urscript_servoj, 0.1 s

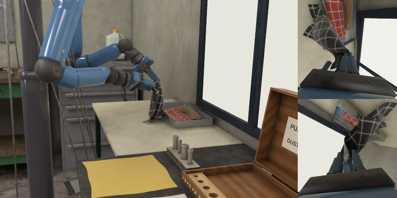R joints -38 -33 119 -54 -26 23, 403 -66 999, 91 26 -31, -40 74 -55, 30. L joints -41 -7 122 -13 -73 -72, 446 -35 1023, 64 -26 -72, 67 -27 69, 2. Torso joints 786. Base. Camera -31 -1522 1289, 27 93 -23, 96 -28 1
servoj([-0.6563, -0.5702, 2.0788, -0.9466, -0.4482, 0.4013]) # right
rq_move(174) # right
servoj([-0.7121, -0.1308, 2.1298, -0.2343, -1.2658, -1.2615]) # left
rq_move(250) # left
set_torso([0.786])
set_base([0.000, 0.000, 0.0000])

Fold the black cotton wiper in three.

servoj([-0.6523, -0.5654, 2.0761, -0.9367, -0.4459, 0.3910]) # right
servoj([-0.7119, -0.1308, 2.1298, -0.2340, -1.2656, -1.2629]) # left
rq_move(255) # left
